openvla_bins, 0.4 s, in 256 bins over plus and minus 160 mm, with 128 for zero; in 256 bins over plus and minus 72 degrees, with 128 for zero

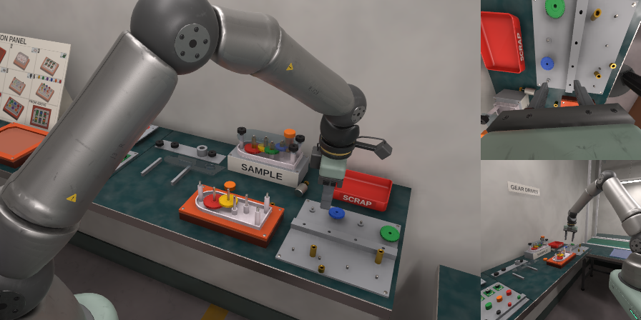R 189 74 823, 1 78 63, -27 61 -75, 51. Base. Camera 601, 0 -84 -54

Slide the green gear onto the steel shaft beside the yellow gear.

208 147 118 134 129 127 118 128 128 128
